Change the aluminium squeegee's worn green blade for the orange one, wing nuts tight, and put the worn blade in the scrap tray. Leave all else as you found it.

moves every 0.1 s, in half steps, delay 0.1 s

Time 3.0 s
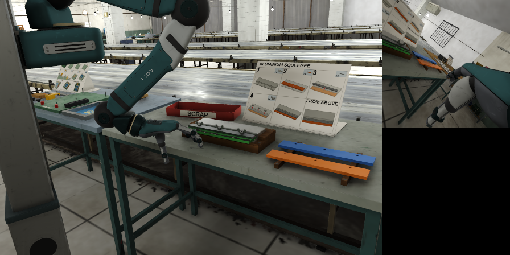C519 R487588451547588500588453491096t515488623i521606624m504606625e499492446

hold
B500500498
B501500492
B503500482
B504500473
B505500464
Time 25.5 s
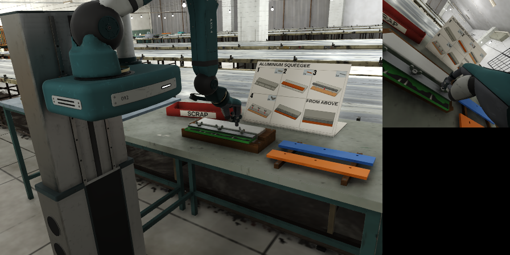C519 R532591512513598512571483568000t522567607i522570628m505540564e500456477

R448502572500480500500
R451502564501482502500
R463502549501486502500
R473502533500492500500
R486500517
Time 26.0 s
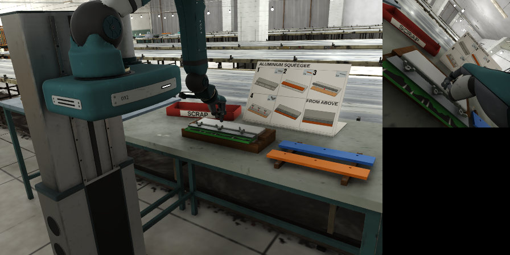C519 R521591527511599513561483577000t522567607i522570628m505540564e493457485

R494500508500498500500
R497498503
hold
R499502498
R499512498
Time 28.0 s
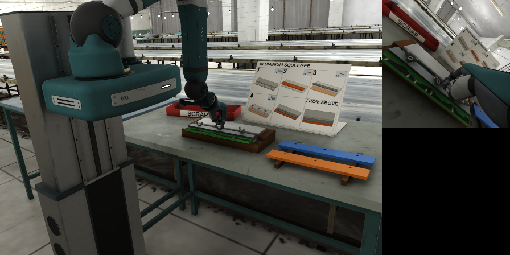C519 R524596522511598513565482574000t522566608i522569627m505540564e497462485

R480498542500490500500
R458498522500490500500
R454498489
R462500464
R489500452500504500500
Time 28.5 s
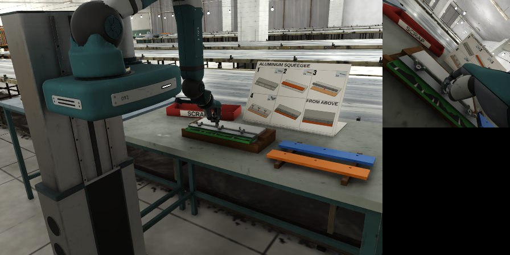C519 R516596524511598514560482578000t522567607i522570628m505540564e493461488

R517500455500510500500
R541500477500510500500
R551500505500508500500
R538500533500502500500
R515500550500496500500
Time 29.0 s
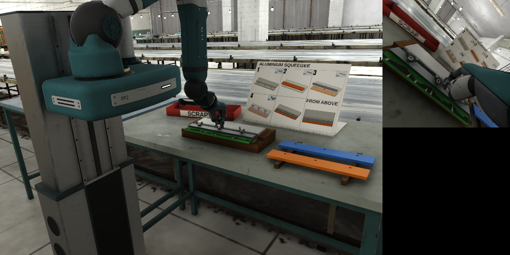C519 R524596521511598513565482574000t522566608i522569627m505540564e497461485

R485498544500490500500
R459498526500488500500
R452498493
R460500468
R484500453500504500500
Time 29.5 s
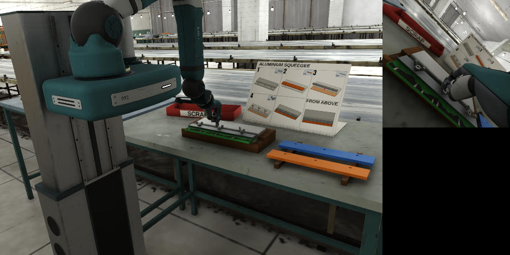C519 R517596525511598514560482578000t522567607i522570628m505540564e493461488

R513500453500510500500
R537500472500512500500
R550500500500508500500
R541500531
R521498547500496500500
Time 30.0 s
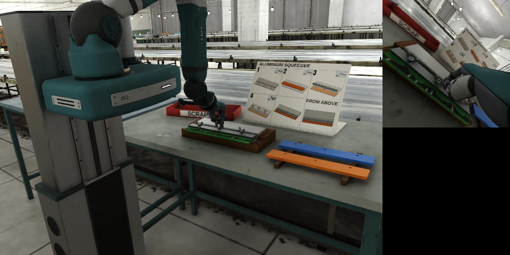C519 R523596521511598514565482574000t522566608i522569627m505540564e497461485

R489498546500492500500
R463498531500488500500
R453498500
R457500470500496500500
R480500454500502500500
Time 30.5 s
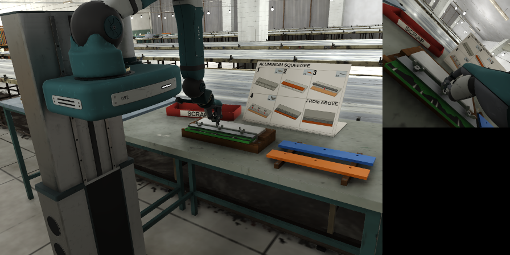C519 R517595525511598514560482578000t522567607i522570628m505540564e493461487

R507500452500508500500
R534500469500512500500
R549500493500510500500
R544500525500504500500
R525500546500498500500
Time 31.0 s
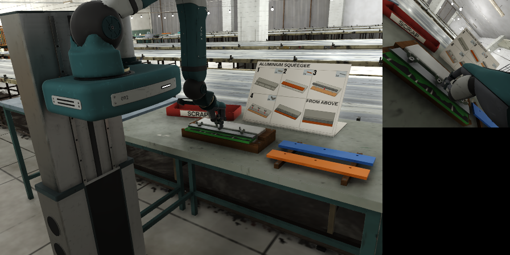C519 R523596521512598513565482574000t522566608i522569627m505540564e497461484

R494498546500492500500
R466498534500490500500
R453498506500490500500
R455500477
R475500461500502500500
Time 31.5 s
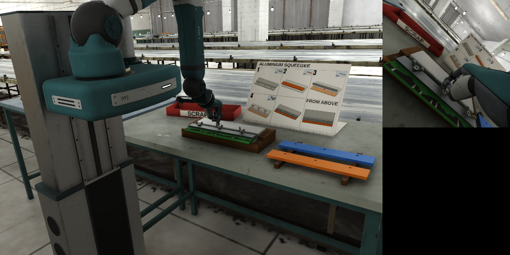C519 R517595525511598514560483578000t522567608i522570628m505540564e493460487

R498500457500506500500
R516500469500508500500
R523500484500506500500
R518500493500504500500
hold
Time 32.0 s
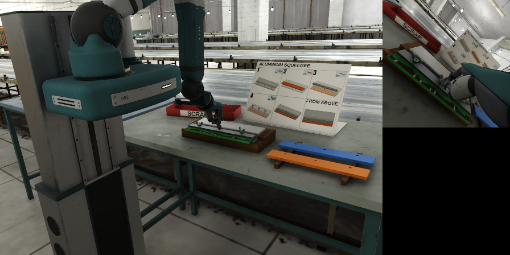C519 R519595519511598514564482575000t522567608i522570628m505540564e496460485

hold
hold
R500486500
R497474505
R481474524500492500500
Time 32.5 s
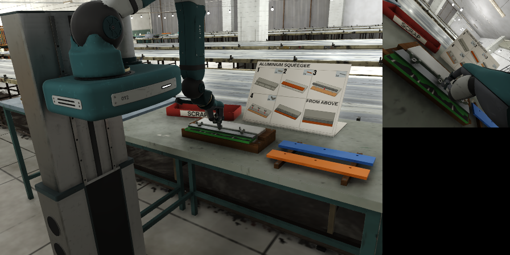C519 R519593519511598514564482575000t522567607i522570628m505540564e495458484

R465484545500486500500
R453494565500482500500
R446500576500480500500
R445502574500480500500
R450502565500482500500
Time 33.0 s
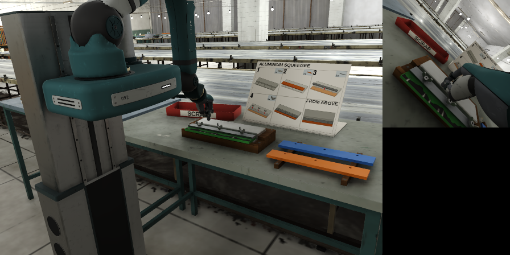C519 R508591535509598515551483584000t522567608i522570628m505540564e485457490

R460500549500488500500
R473500533501492502500
R486500517
hold
hold
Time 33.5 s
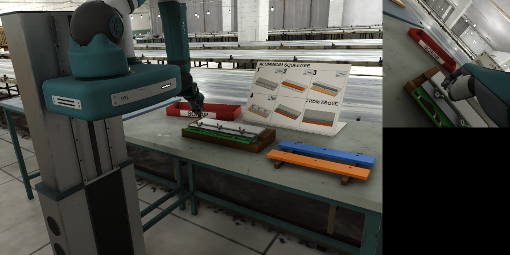C519 R502591543508598516546483587000t522567608i522570628m505540564e481458493

hold
R498512501
R498524501
R500526500
R500518500
hold
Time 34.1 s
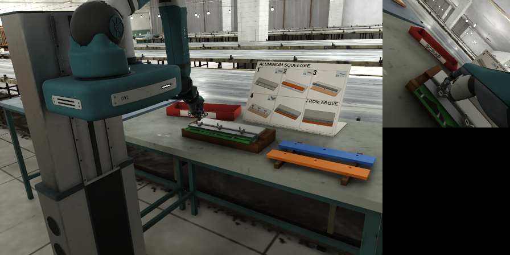C519 R502596543508598516546483587000t522567608i522570628m505540564e482462495

R497502497
R488500495500498500500
R477500491500496500500
R475498476
R482500463
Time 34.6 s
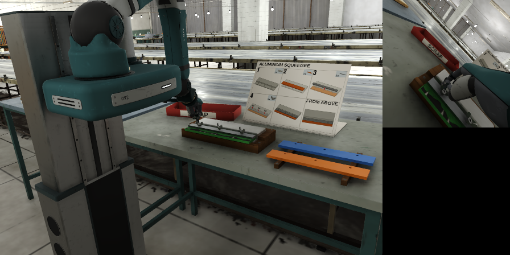C519 R499596542508598516544482588000t522567607i522570628m505540564e481462496

R503500456500504500500
R525500458500510500500
R544500484500510500500
R548500514500508500500
R530498540500502500500
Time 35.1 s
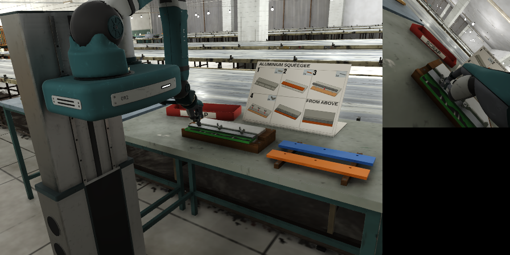C519 R503596534509598515549482586000t522567608i522569628m505540564e485462494

R505498550500496500500
R476498540500490500500
R456498519500488500500
R454498486
R465500461
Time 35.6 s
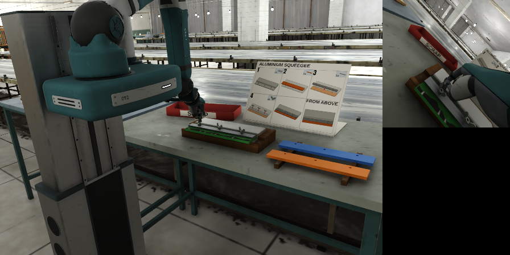C519 R500596542508598516544482588000t522567608i522570628m505540564e481462496

R493500451500504500500
R520500455500510500500
R543500480500510500500
R549500509500508500500
R535500536500502500500
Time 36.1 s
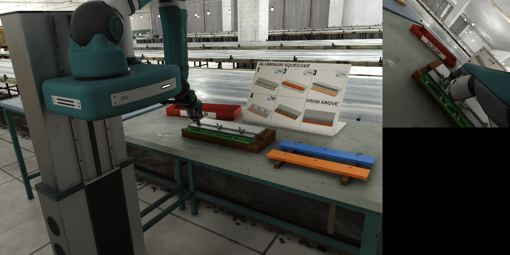C519 R503596534509598515548482586000t522567608i522569628m505540564e485461493

R511498551500496500500
R480498542500492500500
R455498521500490500500
R453498490500492500500
R462500464
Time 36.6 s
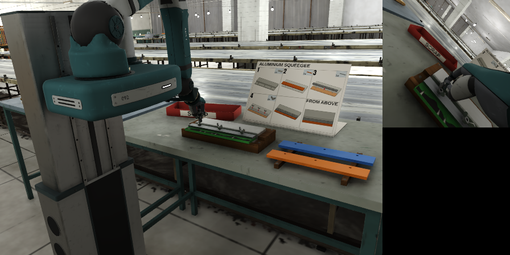C519 R501596543508598516544482588000t522567608i522570628m505540564e481461495

R490500451500504500500
R517500452500508500500
R541500477500510500500
R549500506500510500500
R537500535500504500500
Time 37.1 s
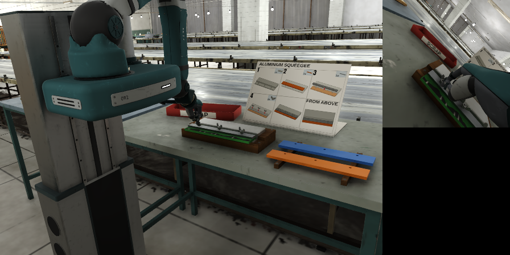C519 R503596534509598515548482586000t522567608i522569628m505540564e484461493

R512498549500496500500
R482498544500492500500
R459498526500490500500
R455500493500492500500
R461500465
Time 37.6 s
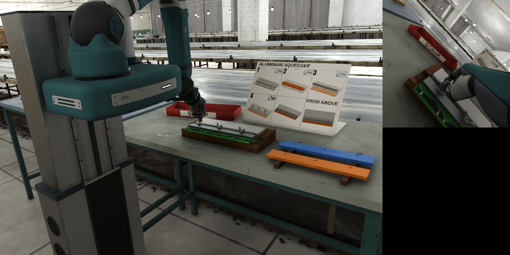C519 R501596543508598516545482588000t522567608i522570628m505540564e481461495

R486500452500502500500
R513500450500508500500
R538500474500510500500
R548500502500510500500
R538500531500504500500
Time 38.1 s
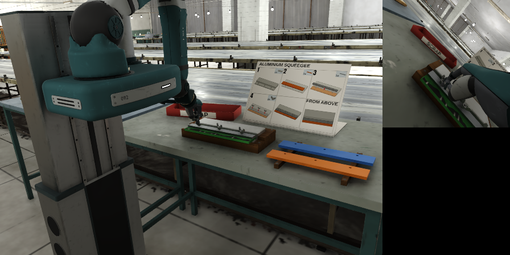C519 R502595534509598516548482586000t522567608i522569628m505540564e484461493

R517498548500498500500
R487498544500492500500
R462498529500490500500
R453500497500490500500
R459500469
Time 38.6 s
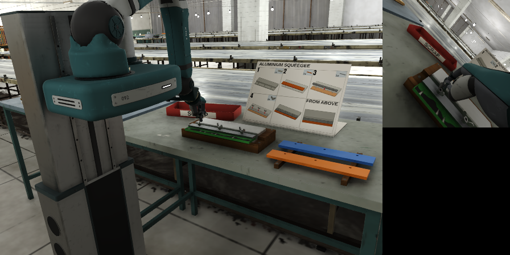C519 R501595543508598516545482588000t522566608i522570628m505540563e481461495

R481500456500500500500
R507500458500506500500
R521500472500508500500
R525500487500508500500
R517500496
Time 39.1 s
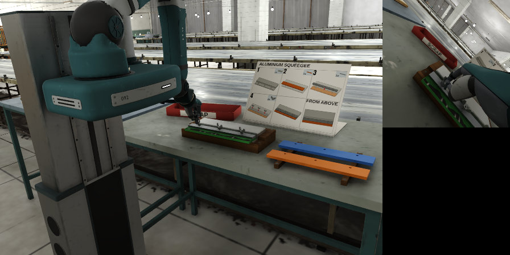C519 R500595534508598516547482586000t522567608i522570628m505540563e483461494

hold
hold
hold
R500496500t501505496i499487497m500499503
R500482500t494464516i499497498m500501536
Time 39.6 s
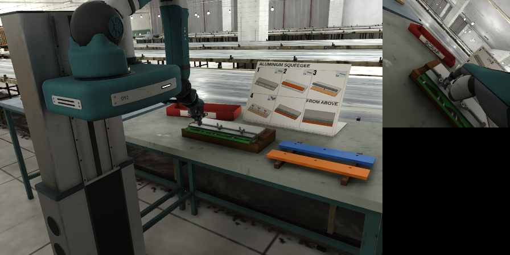C519 R502595534509598515548482586000t522567608i522570628m505540564e484460493

R498468504498500501500t493462516i499498498m499525560
R500470528493498504500t494465513
R501484551485494507500t496484504m499522522
R503494554485494507500m500510506
R500500541489496506500i500499500
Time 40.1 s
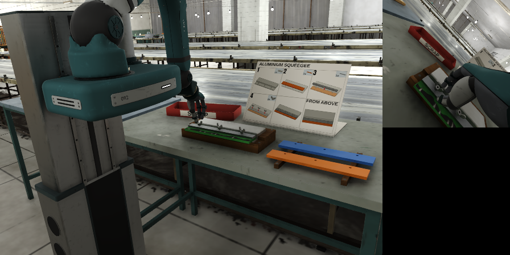C519 R502590541505599509546490588022t515528624i521567626m504562622e480455492

R499500521
hold
R500500500500500500500t500501500
hold
R500502500
R500510500
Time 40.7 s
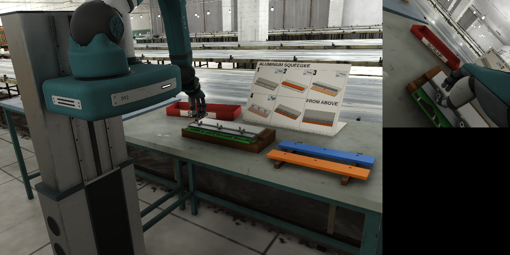C519 R502590544503600506546494589024t515527624i521566626m505566625e480455492

R500518500
R500526500
R500526500
R499522498
R500514500
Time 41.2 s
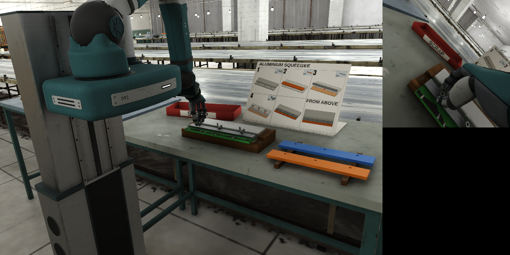C519 R502596545503600505546494589024t515527624i521566626m505566625e481460495

R500506500
hold
hold
Rt500505500i500494500m500495500
hold
Rt500505500i500494500m500495500
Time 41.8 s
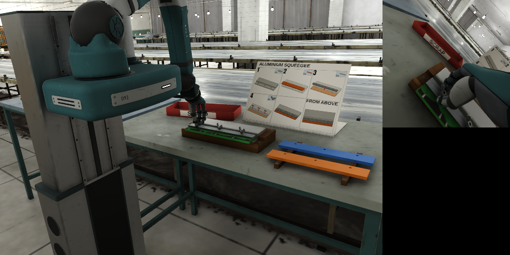C519 R502597545503600506546494589016t515531624i521562626m505562625e481461495

Rt500505500i500494500m500495500
Rt500504500i500494500m500495500
Rt500505500i500494500m500495500
Rt500502499i500497499m500499499
Rt501507498i500495498m500499499
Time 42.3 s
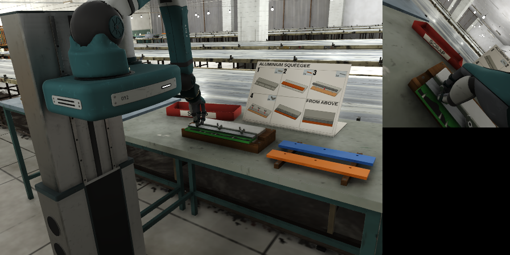C519 R502597545503600506546494589008t515534625i521557627m505558626e481461495

Rt501512496i499492497m500497498
Rt502514495i499491496m500495498
R500498500t501509497i499494497m500496498
R500496500
R502488499t500508497i500494498
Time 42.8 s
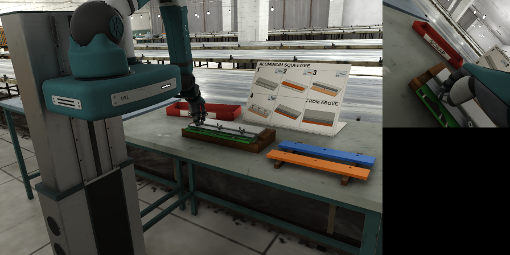C519 R502597545503600506546494589006t516536624i521556625m504558625e481461495

R502476499t500508498i500495499
R505472506
R511474517t499508498
R520486527
R529502535500502500500
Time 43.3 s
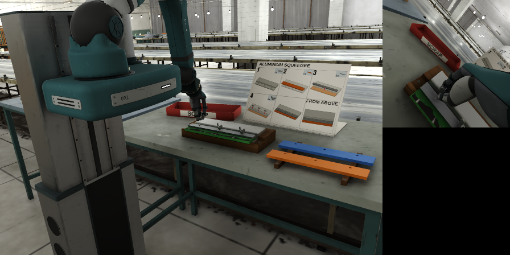C519 R505591548503600506546494589006t515536624i521555625m504558625e481457493

R526518531
R514528517
R504526505
R500520500
R500510500
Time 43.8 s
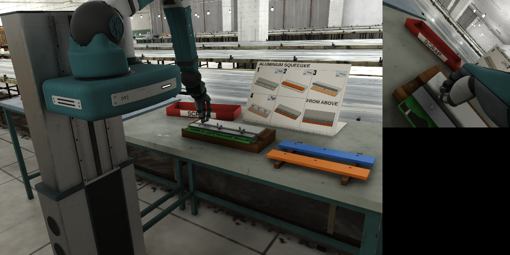C519 R508597552503600505547494588006t515536624i521555625m504558625e483463495

hold
hold
hold
Rt500504499i500498499m500498499
Rt500501500i500499500m500499500
Rt500498500i500502500m500502500
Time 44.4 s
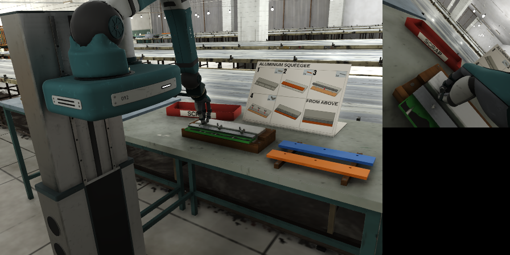C519 R508598552503600505547494588007t515535625i521555625m504558625e483464496

Rt500496500i500504500m500504500
Rt500492500i500511500m500509500
Rt500494500i500510500m500507500
Ri500506500m500503500
hold
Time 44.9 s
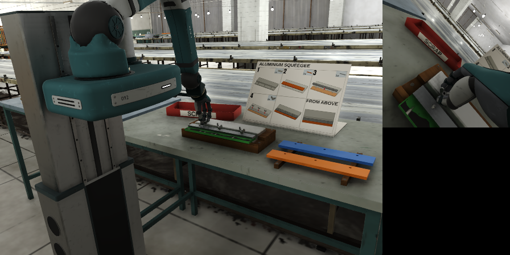C519 R508598552503600505547494588023t515528624i521566625m504567625e483464496

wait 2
R500494500
R499484498
R504474492500502500500
R512466480500504500500
R527470457500510500500
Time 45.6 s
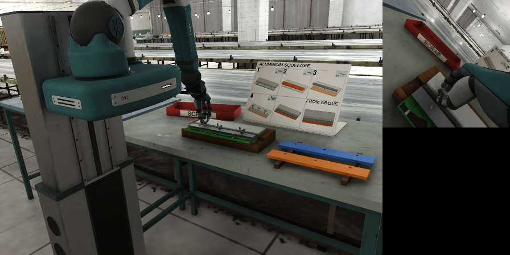C519 R509594551503600506547494588023t515527624i521566625m504566625e483459493

R540484433500514500500
R547496419500518500500
R547498425500518500500
R539500437498514501500
R529500453497510500500
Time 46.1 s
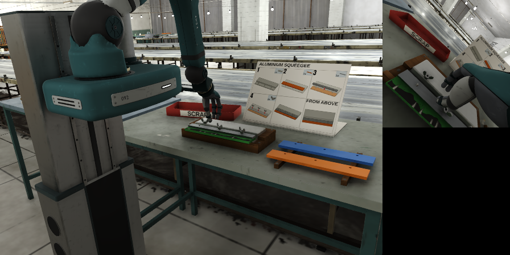C519 R519590534503600506559493581023t515527624i521566625m504566625e490455486

R520498471499506498500
hold
hold
hold
R502510499
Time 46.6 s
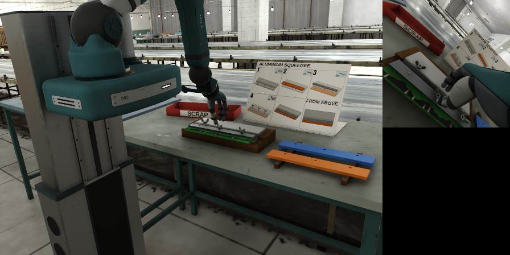C519 R522590529504600505561494579023t515527624i521566625m504566625e491454484

R502520499
R500526500
R500528500
R500522500
R500514500
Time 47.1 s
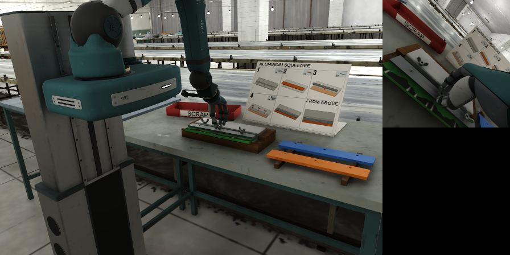C519 R522596529504600505562494579023t515527624i521566625m504566625e493459486

R500506500
hold
hold
Rt500506500i500495500m500495500
hold
Ri500495500m500495500
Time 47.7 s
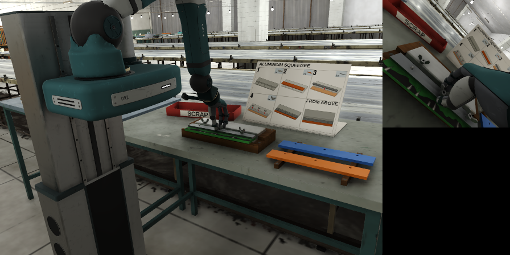C519 R522597529504600505562494579018t515530625i521564626m504563626e494460487

Rt500505500i500495500m500495500
Rt500505500i500495500m500495500
Rt500505500i500494500m500494500
Rt500500499i500499500m500494500
Rt501505498i499496498m500499499
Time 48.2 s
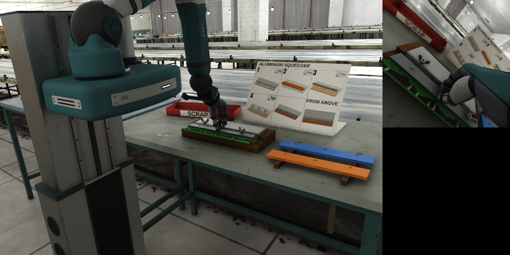C519 R522597529504600505562494579008t515534625i522558626m504557626e493460487

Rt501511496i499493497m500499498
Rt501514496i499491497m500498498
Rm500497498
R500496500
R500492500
